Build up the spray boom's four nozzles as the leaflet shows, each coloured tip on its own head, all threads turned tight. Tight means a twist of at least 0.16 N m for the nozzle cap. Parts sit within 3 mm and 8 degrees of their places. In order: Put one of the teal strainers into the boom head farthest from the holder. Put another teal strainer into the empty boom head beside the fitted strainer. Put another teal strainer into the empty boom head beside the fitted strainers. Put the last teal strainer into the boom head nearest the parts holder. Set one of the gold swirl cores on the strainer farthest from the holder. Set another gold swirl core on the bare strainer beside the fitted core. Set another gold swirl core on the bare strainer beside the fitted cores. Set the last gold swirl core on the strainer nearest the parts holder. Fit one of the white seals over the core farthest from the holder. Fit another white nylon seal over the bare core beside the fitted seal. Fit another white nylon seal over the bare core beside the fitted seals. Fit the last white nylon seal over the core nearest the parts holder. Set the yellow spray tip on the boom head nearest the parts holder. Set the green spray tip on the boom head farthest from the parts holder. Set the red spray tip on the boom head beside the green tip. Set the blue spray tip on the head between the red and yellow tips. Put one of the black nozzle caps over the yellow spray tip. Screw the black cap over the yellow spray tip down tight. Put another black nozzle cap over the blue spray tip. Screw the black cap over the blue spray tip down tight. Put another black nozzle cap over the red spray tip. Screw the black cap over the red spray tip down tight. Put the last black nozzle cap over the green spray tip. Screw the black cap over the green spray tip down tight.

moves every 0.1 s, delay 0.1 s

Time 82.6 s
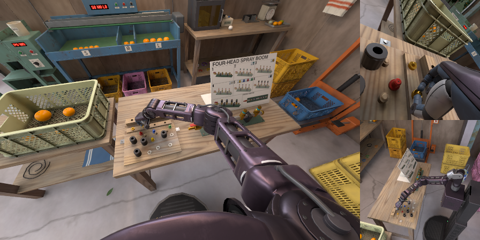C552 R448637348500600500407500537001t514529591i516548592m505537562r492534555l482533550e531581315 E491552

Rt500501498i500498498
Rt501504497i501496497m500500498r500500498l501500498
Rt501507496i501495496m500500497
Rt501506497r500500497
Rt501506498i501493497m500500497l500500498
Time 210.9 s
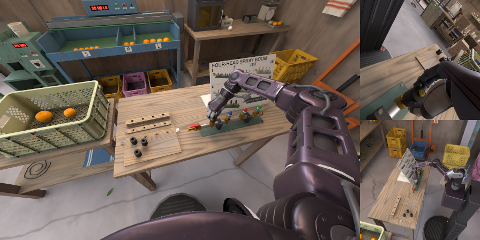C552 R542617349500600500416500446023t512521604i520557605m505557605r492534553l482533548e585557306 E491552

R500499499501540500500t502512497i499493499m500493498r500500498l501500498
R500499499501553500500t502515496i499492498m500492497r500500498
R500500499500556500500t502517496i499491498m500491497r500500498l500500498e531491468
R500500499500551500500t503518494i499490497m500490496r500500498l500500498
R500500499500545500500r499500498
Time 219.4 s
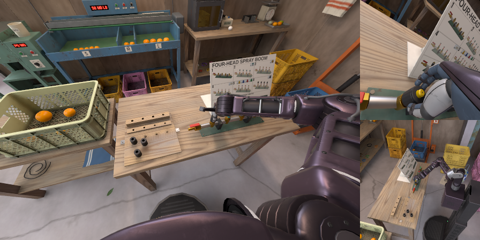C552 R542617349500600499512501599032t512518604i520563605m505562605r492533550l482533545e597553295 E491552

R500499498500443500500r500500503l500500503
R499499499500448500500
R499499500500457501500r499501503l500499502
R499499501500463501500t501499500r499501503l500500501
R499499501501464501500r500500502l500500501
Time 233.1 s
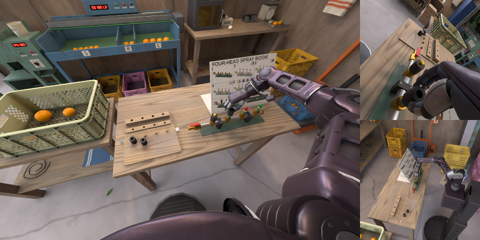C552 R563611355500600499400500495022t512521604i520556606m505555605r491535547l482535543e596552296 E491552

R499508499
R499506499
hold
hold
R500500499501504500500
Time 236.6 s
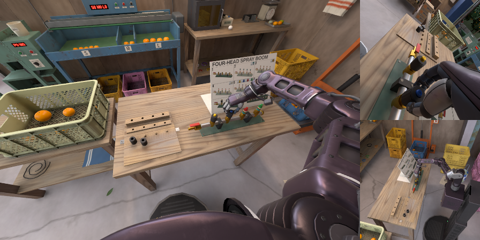C552 R563614355500600500400500500025t513519605i520557606m505556606r492534555l482533550e597556294 E491552

R500500498500545499500t501518495i498490497m500494497r500500497l501500498
R500499498500549499500t502522494i498488497m500491497
R500499499501547500500t503520494i498488497l501500498
R499499499501544500500i498487496r500500498l500500498
R499499499501541500500t504519494r500500498
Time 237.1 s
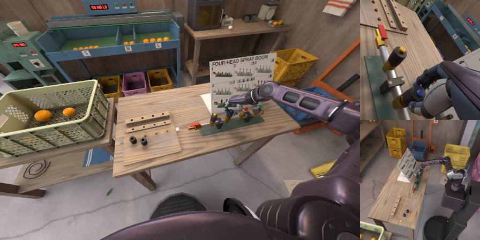C552 R564614355501600499428501570022t511522604i521557606m506557605r492534553l483533548e605552283 E491552

R499500499500540500500r500500498l500500498
R499499499500541501500
R499499499501543500500r500500498l500501498
R499499499501546500500
R498499500501551500500t504518494
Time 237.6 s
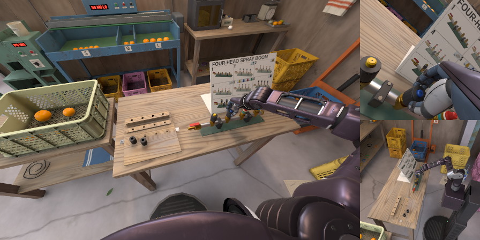C552 R564614355500600499504501600022t512522604i521556606m506557605r492534549l482534545e605552282 E491552

R499499500501542500500t502509498i499494499m500496499
R499499500501526499500t499500500i500501500m500501500r500500501l500499501e490499516
R499499500500497500500t500498500i500503500m500503500
R499499499499467500500t501497500i500505500m500505500
R500500498499452500500t502496500i500506500m500506500r500500502l500500501
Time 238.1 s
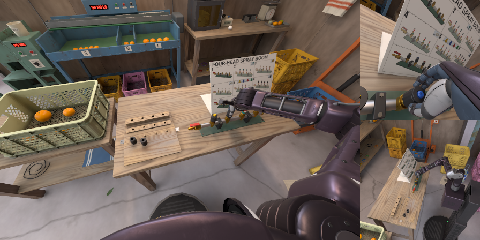C552 R564615355500600500531500595027t511519604i521558606m506559605r492534550l482533545e603553287 E491552

R500500499500451500500t501496500i499504500m500504500r500500503
R499499500500454500500t501498500r500500503l500500501
R499499500500458500500r500501503l500500501
R499499500500460500500r500500502l500500501
R500499500500460500500r500500502l501500501
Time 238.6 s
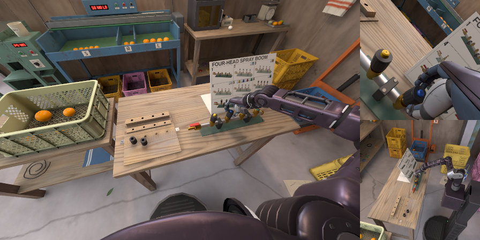C552 R564615355501600499451501587035t513515604i520563606m506563605r492534554l482533547e607552280 E491552

R499499500500457501500l501500501
R498499500500454501500t500501500i500498500m500499500l501500503
R497499500501450501500t500505500i500494500m500495500
R498499499501446500500l500500502
R498499499500460500500t500504500i500494500m500495500
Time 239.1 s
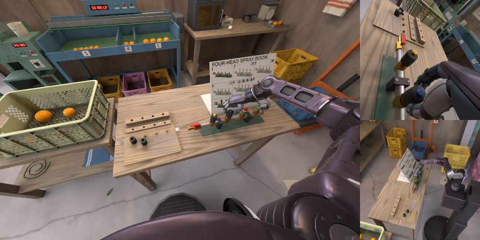C552 R564615355500600500401500514028t513519604i520559606m506560605r492534555l482533550e599556292 E491552

R498499499500485500500t500504500i500499499m500495500
R500499499500514500500t500499500m500495500
R501500498500537499500m500495500e520493474
R500500498500548499500t501506499i499496500m499497499
R500500498501549500500t501514497i499492499m499493497r500500498l500500498
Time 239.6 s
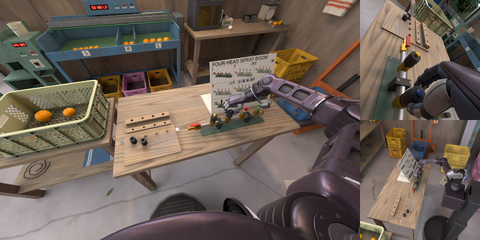C552 R564615355501600499405501532027t512518604i520558605m506557606r492534555l482533550e600555290 E491552

R500500499501546500500t502521494i499489497m499489495
R500500499500543500500t502521494i499489497r500500497l501500498
R499500499500542500500t502519494l501500498
R499500499501541500500r500500498
R499499499501542500500r500500498l500500498
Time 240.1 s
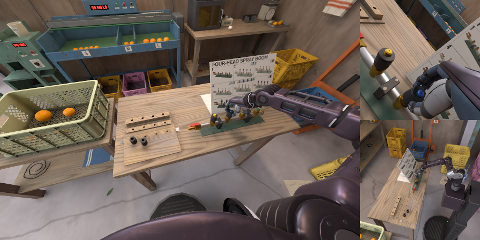C552 R564615355501600499457502590022t512521604i521556605m505557605r492534552l483533547e607553280 E491552

R499499499501544500500r500500498l500500498
R499499500501548500500
R499499500501548500500t502514496i498492498m500491497r500500499e487501523
R499499500501536500500t501505499i499497499m500497499
Rt500499500i500501500m500501500r500500501l500500501
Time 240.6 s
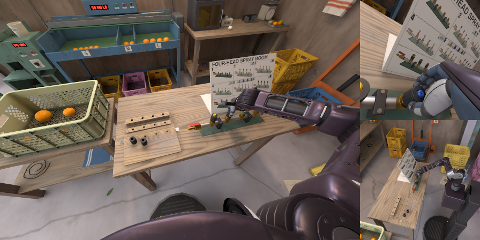C552 R563615355500600500535500594023t512521604i520556605m505557605r492533550l482533545e603554286 E491552

R500499499500485500500t500498500i500504500m500504500
R499500499499459500500t501496500i500506500m500505500
R500500498499450500500t501496500i500506500m500505500r500500502l500500501
R500499499500452500500t501497500i500503500l500499502
R499499500501455501500t500499500
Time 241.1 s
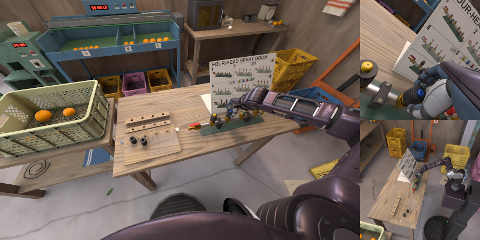C552 R564615355501600498489502599034t512516604i520562605m505562606r492533552l482533547e606553282 E491552

R499499500501458501500r500500502
R499499500500460501500l500500501
R499499500500459500500l500500501
R499499500501456500500r499500501
R498499500501453500500t500505500i499495500m500494500r499501501l500501502
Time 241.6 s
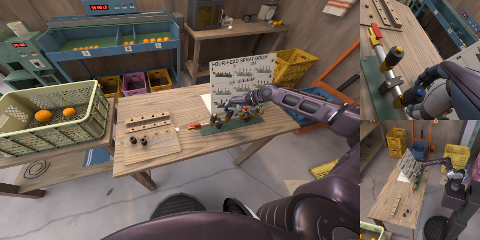C552 R564615355501600499419501558035t512515604i520563605m505563606r492533554l482532549e605554283 E491552

R498499500500449501500
R498499499500448501500i500495500m500494500
R498499499500465501500t500504500i501500500m500499499
Ri500501500
Rt501506499i499496499m500496499l501500499
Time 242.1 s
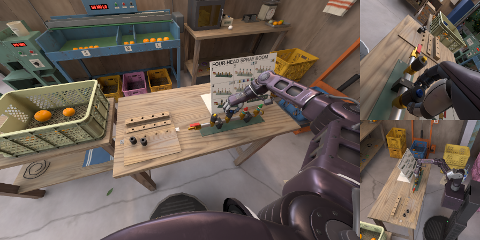C552 R564615355499600500400499496026t513520604i520559605m505558605r491534555l482533550e596557294 E491552

Rt501514496i499492498m500492498r500500498l501500498
Rt502520494i499489497m500488496
R499499499500504499500r500500498l500500498
R499499499500510499500t501517495i499492498m500491497r500500498l500500498
R500499498500527499500t501514497i499494499m500492498r500500498
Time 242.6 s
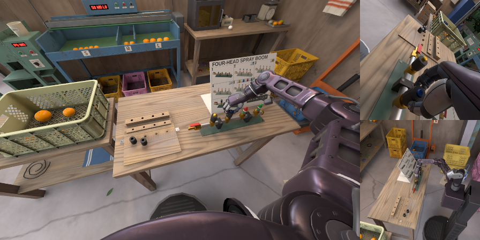C552 R563615355500600499400500499022t513521604i520557605m505556605r491534553l482533548e596557295 E491552

R500500499501543500500r500500498l501500498e523491470
R500500498501549500500t502515496i498493499m500492497r500500498
R500500498500548500500t502518495i498491498m499490496r500500498l500500498
R500500499500546500500t503519493i498490497m499488495r500500498
R500500499500543500500r500501498l500500498
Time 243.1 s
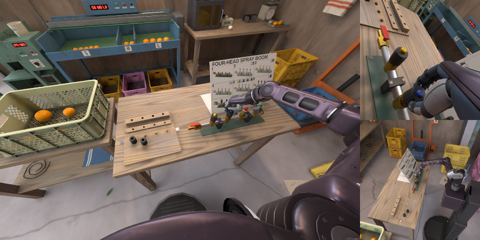C552 R564614355501600499427501568022t512522604i520557605m505557605r492534550l482533545e605554283 E491552

R499500499500541500500t503519494r500501498l500501498
R499500499500542500500
R499500499501544500500
R499500499501547499500
R499499499500551499500t502518494m500489496r500501499l500501500
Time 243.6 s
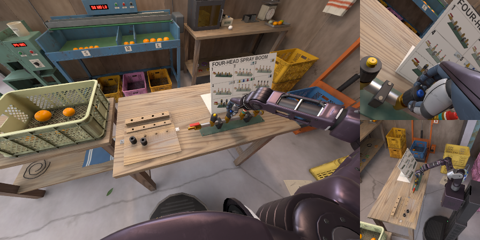C552 R564614355500600500494500600022t513522604i520557605m505556605r492535548l482534543e607553280 E491552

R500499500500543500500t501509498i499495499m500495498
R500499500501526500500t500499500i500501500m500501500r500499500l500499500
R500499499500498499500t500498500i500503500m500503500r500499501l500499500
R499500499499467499500t500497500i500505500m500505500
R500500498499452500500t500496500i500505500m500505500r500500502l500500501
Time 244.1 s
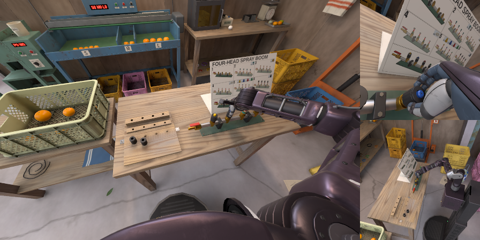C552 R564615355500600499523501597028t513519604i520560605m505559605r492534548l481534543e604555284 E491552

R500500498500450500500t500496500i500503500l501499503
R499499499500453500500t500498500r500500504e507493489
R499499501500455500500m501501500l501499504
R500498501500458501500l500500503
R500500500500458501500r500500502l500500503
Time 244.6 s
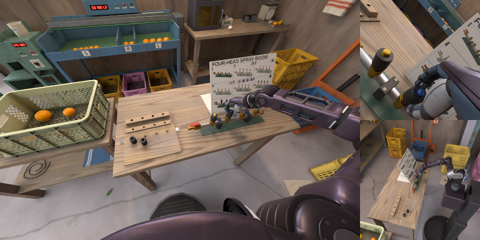C552 R564615355501600499449501586035t512515604i520563605m505563605r492534552l482533547e607553279 E491552

R499500500500456500500
R498499500501454500500t500503500i500497500m500496500r500499503l500500502
R497499499501450501500t500505500i500495500m500495500
R497499499500447501500m500495500
R498499499500464501500t500504500i500501500m499500500
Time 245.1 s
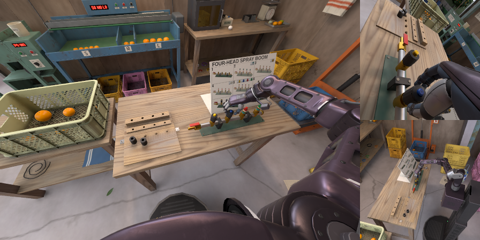C552 R564615355500600500401500511027t512519604i520559605m505559605r492533556l482533550e598557292 E491552

R499499499500490500500t500504500m500501500
R500499498500519499500t501505499i500497499m500497499l501500499e511494487
R500499498500541499500t501512497i499491499m500492498r500500498l501500498
R499499498500549500500t502519494i499488498m500489497
R499499498501549500500m500490496r500500497l501500498
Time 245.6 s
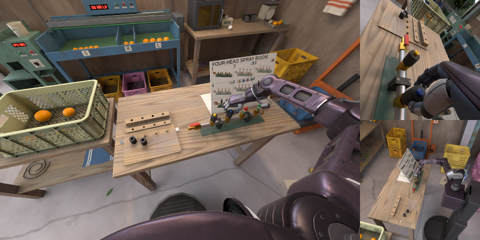C552 R564615355501600499410501544023t511522604i520558605m505558605r492533554l482533549e603555286 E491552

R499499499501547500500t504520494i499489497m499489496l500500498
R499499499501543500500i498489497m499489496r500500498
R499499498500541500500r500500498l500500498
R498500498500542500500r500500498
R499500499501543500500
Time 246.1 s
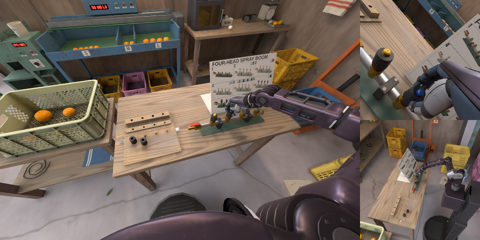C552 R564615355500600499468501595022t511522604i520557605m505557605r492533551l482533546e607553279 E491552

R499499499501547500500r500500498l500501498
R499499499501551500500
R499499500501545499500t502511497i499494498m500494498l500500499e486501524
R499499500501529499500t500501500i500499500m500499500r500500501l500499501
R499499500500503499500t500498500i500502500m500502500
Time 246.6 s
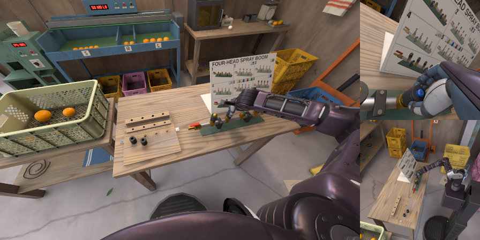C552 R564615355500600500541500591024t511521604i520557605m505557605r492533549l482533544e602554287 E491552

R499499499499473500500t500497500i500505500m500504500
R499499499499454500500t501496500i500506500m500506500r500500501l500500501
R500499499500450500500t501496500i500504500r500500503l500500502
R499500499500453500500t501498500i500501500m500502500l500500503
R499500500500457501500r500501503l500500503
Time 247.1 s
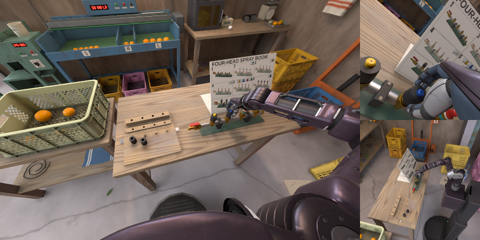C552 R564615355501600499482501598035t512516604i520563605m505563605r492533552l482533547e606553281 E491552

R499499500501459501500r500501503
R500498500501460500500r500500501
R500499500500458500500r500500501l501500501
R498499500500455500500
R498499500500451501500t500505500i500495500m500495500l500500501e483503528
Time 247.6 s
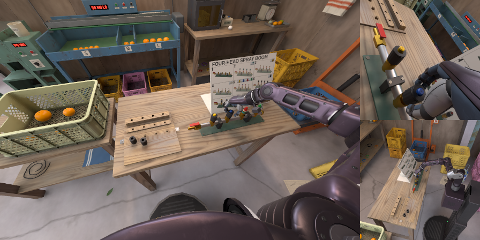C552 R564615355501600499420501560035t512516604i520563605m505563605r492533555l482533549e605554282 E491552

R498499499500447501500
R498498500501455501500t500505500i500495500m500495500
R498500499501479500500t500504500i500500499m501500500
R499500498500508499500t500503500i500499500m500499500
R500499498500533499500t500511497i499495499m500495498r500500499l500500499
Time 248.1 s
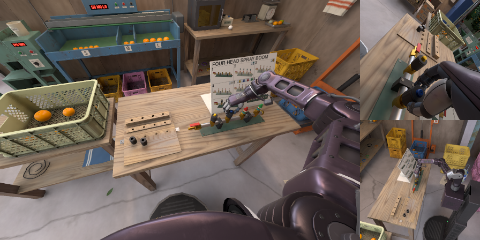C552 R564615355500600500400500501026t513520605i520559605m505559605r492534555l482533550e597556294 E491552

R500499499500547500500t502518495i499490498m500491497r500500497l501500498
R500499499501550500500t503519494i499490497m500490496
R499499499501547500500t503519494i498488497m499489496l501500498
R499499499501544500500r500500498l501500498
R499499499500541500500r500500498
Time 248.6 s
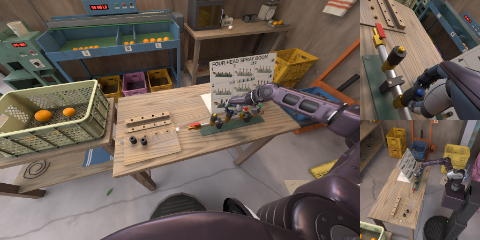C552 R564615355501600500431501572022t512523604i520558605m505557605r492534552l483533548e606554282 E491552

R499499499500541501500r499500498l500500498
R499500499500543500500
R499499500501546500500t503519494r500500498l500500498
R499499500501550500500
R499499500501550500500t502514496i499491498m501492498e486502524
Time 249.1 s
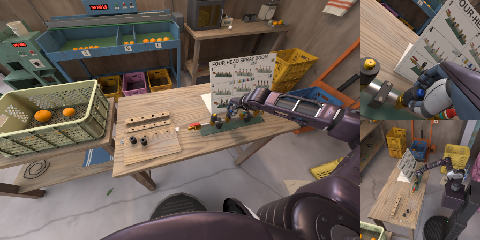C552 R564615355500600499501501600022t512523604i520558605m504557605r492533549l482533545e606554281 E491552

R499499500501536500500t501505499i500497499m500498499r499500500l500500501
Rt500499500i500501500m500501500r499500501
R500499500499485500500t500498500i500504500m499503500
R500499499499459500500t500496500i500506500m500505500
R500499499500450500500t500497500i500504500m500504500
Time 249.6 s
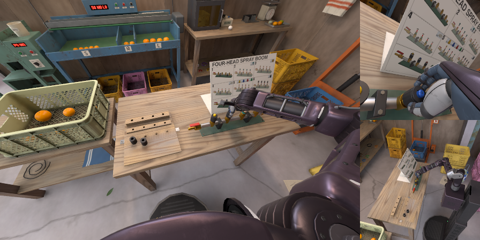C552 R564615355500600499525501597028t512519604i520560605m504559605r491533550l482533546e603555286 E491552

R500500499500452500500m500502500
R499500500500455500500t500498500r500500502l500500501
R499499500501458501500m501501500
R500498500501460501500r500501504l500500501
R500499500500459500500l500500501
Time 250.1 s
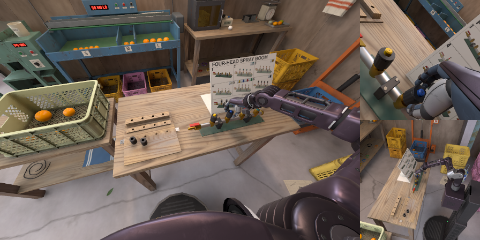C552 R564615355500600499446501584034t512516604i520563605m505563605r491533552l482533547e607554279 E491552

R498499500500456500500r500501503l501500501
R497499500500453501500t501505500i500495500m500495500r500500502l501500503
R498499500501448501500
R498499499501448500500t500505500i500495500m500495500
R498499499500465500500t500504500i500499500m500499500
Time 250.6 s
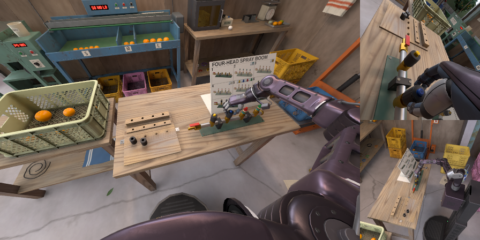C552 R564615355500600500401500516027t513520604i520559605m505559605r492534556l482533550e601557289 E491552

Ri500498500m500499500
R500499498500498500500t501511497i499495499m500495498r500500498l500500499
Rt501518495i499491498m500492497l500500498
R499500499t501520493i499490497m500490496r500500497
R499500499500504499500t502520494i499488497m500489497l501500498
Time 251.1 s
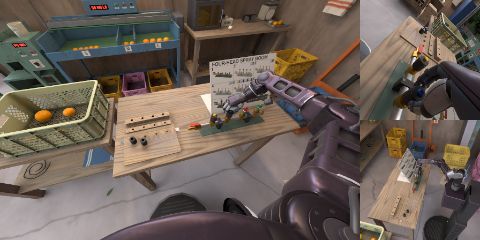C552 R564615355500600500400500495023t513522604i520558605m505557605r492534554l482533548e596559295 E491552

R499500499500522499500r500500498l501501498
R499500499500542499500r500500498e523492470
R500500499501550500500t502521493i498490497r500500498l500500498
R500500499501550500500
R500500499500548500500m499490496r500500498l500500498
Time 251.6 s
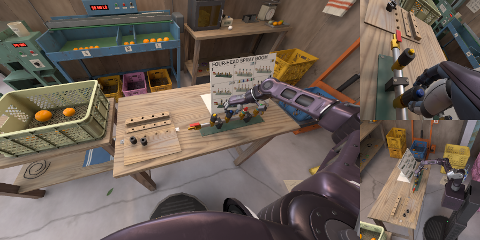C552 R564615355501600500414501551022t512522604i521557605m506557605r492534551l482533546e603556286 E491552

R499500499500544500500
R499500499501542500500
R499500499501542500500r500501498l500501499
R499500499500543500500
R499500500500546500500
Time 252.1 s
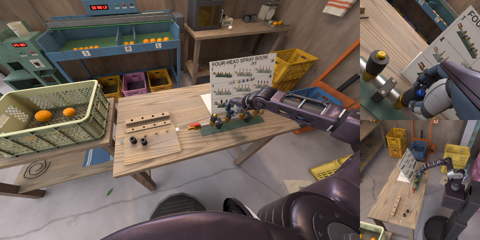C552 R564615355501600500475501597022t512523604i521557605m505557605r492534548l482534544e607554279 E491552

R500500500501551500500
R500499500501546500500t502511497i499494499m500494498e487504522
R500499500501530500500t500501500i500499500m500499500
R500499500500504500500t500498500i500502500m500502500
R500500500499473500500t500497500i500504500m500505500
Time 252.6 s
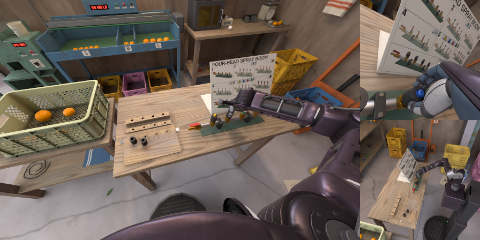C552 R564615355500600500541500591024t512520605i521558605m505557605r492534548l482535543e603556287 E491552

R500500499499454500500t500495500i500506500m500506500r500500502l500500501
R500500499500449500500i499504500m500504500r500500503
R499499499500452501500l500499504
R498498500501455501500t500499500r500499505l500499503
R499498501501457501500
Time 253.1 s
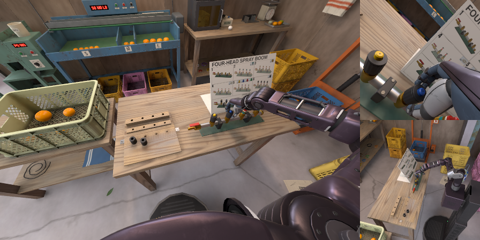C552 R564616355501600498466502594035t512515605i520563605m505563605r492534551l482534546e607555279 E491552

R500499501501458500500r500500504l500500501
R499499500500456500500l500500501e492500516
R498499499500453500500t500503500i500498500m500498500l501499503
R498498500501449501500t500505500i500495500m500495500
R498500500500445501500t500505500i500495500
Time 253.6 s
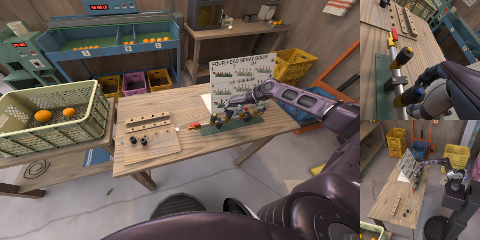C552 R564615355501600500405501532031t512518605i520561605m505561605r492534555l482533550e602556288 E491552

R497499500500461501500t500505500i500495500m500495500
R498499499500488500500t500504500i500499500m501500500
R500499498500517499500t501505499i500498499m500498499
R500500498500539499500t501512497i499495499m500496498r500500498l500500498
R500500498501549500500t502518495i499491498m500491497
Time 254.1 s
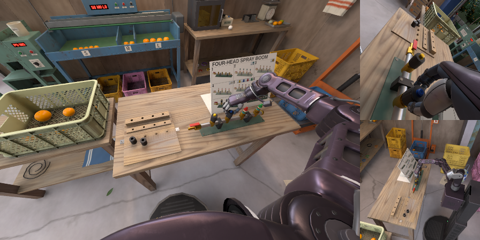C552 R564615355501600499401501517025t512521605i520558605m505558605r492534555l482533550e598557292 E491552

R500499498501549500500t503520494i498489498m500490497r500500497l501500498
R499499498500547500500i499489497l501500498
R498499499500544500500t504519494i498488496m499489496r500500498e508492487
R498499499501541500500r500500498l500500498
R498499499501541500500r500500498l500500498
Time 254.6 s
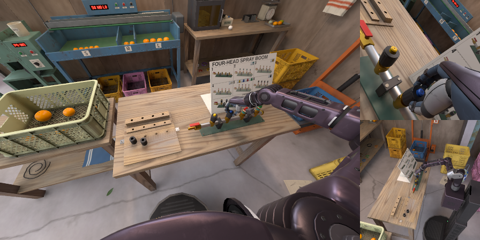C552 R564615355501600499447501584022t511522604i520557605m505557605r492534552l483533547e606554280 E491552

R499499499501543500500
R499499499501546500500i499489497r500500498l500501498
R498499500501550500500
R498499500501547499500t502512497i499493499m500494499
R499498500501532499500t500502500i499499500m500499500r500500501l500499501
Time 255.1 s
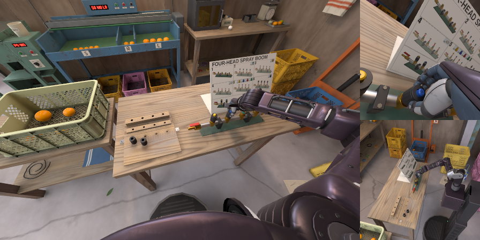C552 R564615355500600499525501597022t511522604i520557605m504557605r492534549l482534544e605555283 E491552

R499499500500507499500t500498500i499502500m500502500
R499499500500476500500t501497500i500504500m500504500
R500500499500454500500t501497500i500505500m500505500
R500499498500449500500i500503500m500503500
R500499499500452500500t500497500i500501500r500500502l500500501
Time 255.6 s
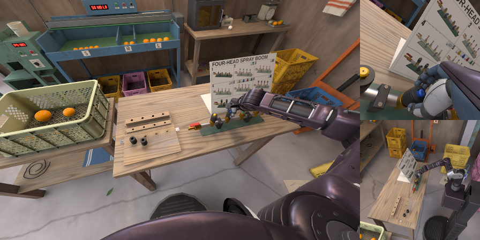C552 R563615355500600499492501600032t511518605i520562605m504562605r492534550l482532545e606555281 E491552

R499499500500455500500t501498500l500500502
R499499501500458500500m501501500l500500502
R500499501501458500500r500500502
R499499500501457501500l500500501e493501514
R498499499500454501500r500500502l500500501
